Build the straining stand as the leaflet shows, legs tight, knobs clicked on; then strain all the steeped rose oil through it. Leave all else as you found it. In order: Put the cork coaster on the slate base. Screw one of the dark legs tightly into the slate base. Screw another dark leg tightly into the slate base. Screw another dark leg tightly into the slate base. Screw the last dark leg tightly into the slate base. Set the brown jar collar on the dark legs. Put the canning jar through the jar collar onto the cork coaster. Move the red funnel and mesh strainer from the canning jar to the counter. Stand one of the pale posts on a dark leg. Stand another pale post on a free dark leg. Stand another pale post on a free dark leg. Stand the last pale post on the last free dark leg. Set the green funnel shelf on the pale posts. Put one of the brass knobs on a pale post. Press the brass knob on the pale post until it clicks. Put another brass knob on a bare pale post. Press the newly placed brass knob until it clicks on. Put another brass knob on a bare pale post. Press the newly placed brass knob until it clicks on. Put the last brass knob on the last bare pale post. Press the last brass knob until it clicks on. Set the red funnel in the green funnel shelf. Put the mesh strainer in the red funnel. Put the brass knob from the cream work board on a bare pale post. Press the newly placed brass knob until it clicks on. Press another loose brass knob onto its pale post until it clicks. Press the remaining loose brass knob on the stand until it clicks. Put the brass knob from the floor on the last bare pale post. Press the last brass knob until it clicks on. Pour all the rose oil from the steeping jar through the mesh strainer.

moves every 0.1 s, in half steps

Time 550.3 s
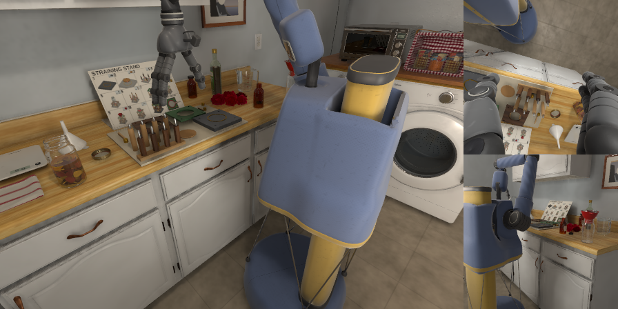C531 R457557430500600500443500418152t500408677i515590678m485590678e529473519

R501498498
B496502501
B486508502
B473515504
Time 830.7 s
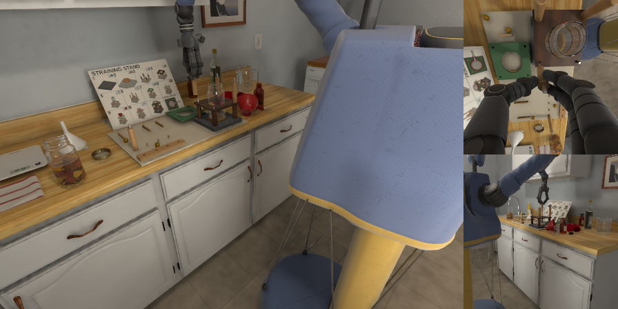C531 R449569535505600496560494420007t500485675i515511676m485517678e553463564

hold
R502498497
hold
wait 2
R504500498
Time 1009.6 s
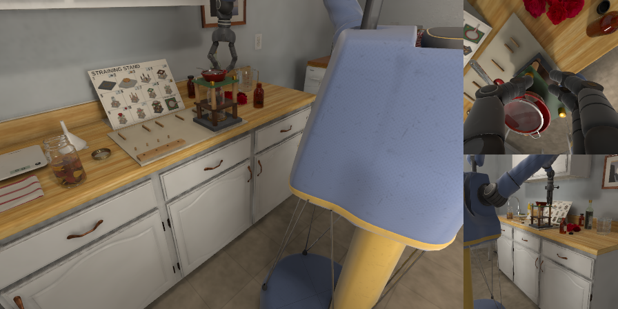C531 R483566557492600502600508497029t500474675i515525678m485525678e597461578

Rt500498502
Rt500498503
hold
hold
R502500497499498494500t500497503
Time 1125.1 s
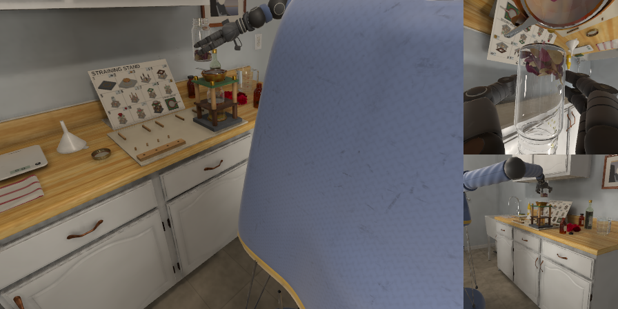C531 R459540538409541506493500400075t500451676i515550678m485547678e647515514

R428514416e445488523
R428518416e443482522
R428520416
R430526417
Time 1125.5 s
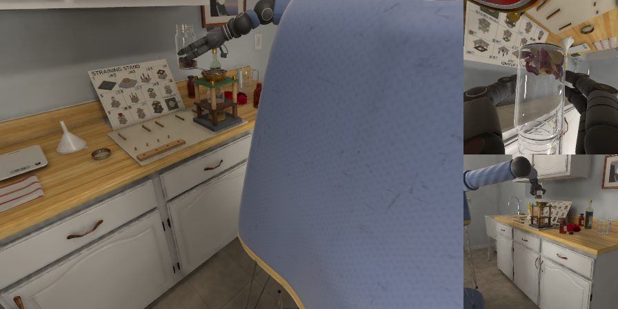C531 R444545521409541506493500400075t500451676i515550678m485547678e634511520

R431528415500500500500
R431530418e423492522
R431530418e417492520
R433532417e416496519
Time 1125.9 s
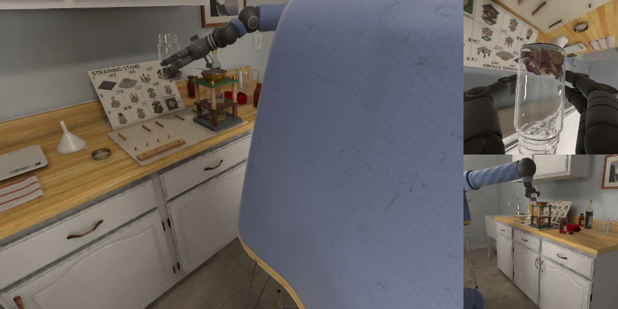C531 R430552505409541506493500400075t500451676i515550678m485547678e617509524

R433536417e410502517
R433534419e406504515
R433536419e403506512
R435536421e403508509
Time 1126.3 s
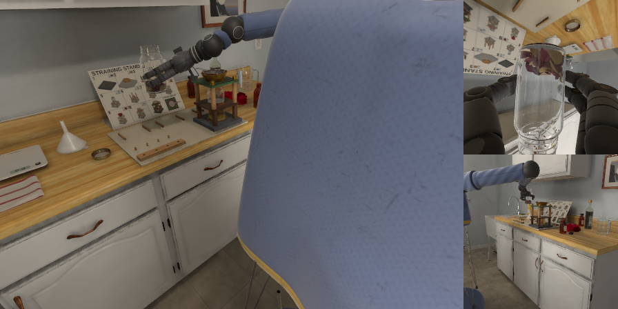C531 R416560489409541506493500400075t500451676i515550678m485547678e597509528

R436538419e398514506
R434538418e396514502
R433538419e394516498
R435538421e392520494
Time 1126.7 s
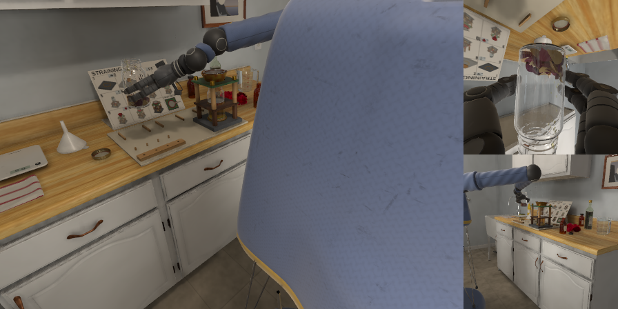C531 R402569472409541506493500400075t500451676i515550678m485547678e574510528

R435540421e394522491
R436540419e395524486
R436540419e396524482
R436542422e392528477
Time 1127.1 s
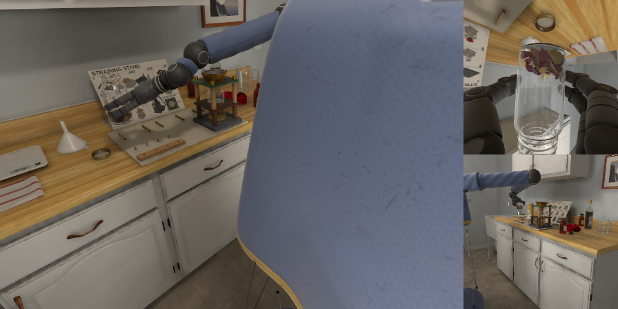C531 R388579456409541506493500400075t500451676i515550678m485547678e551514525

R436542422e395532473
R436542422e397538470
R436542419e402540467
R436542422e399536461
